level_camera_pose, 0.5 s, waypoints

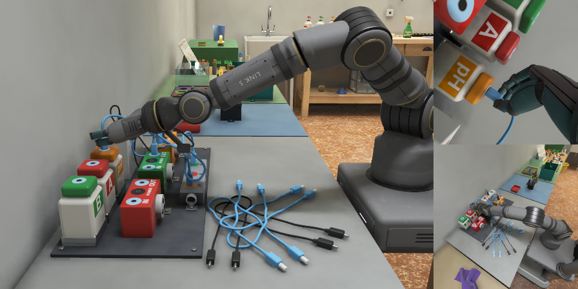R -230 266 806, -64 33 69, -72 5 -69, 10, tips 14 29 104, 18 53 105, 4 50 105. Base. Camera 415, 0 33 94, 100 0 0
R442566451436533569428505431010t500500500i500500500m500500500 B500500500

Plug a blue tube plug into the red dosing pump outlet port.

R443566451436533569428505431023t499491500i500506500m500508500
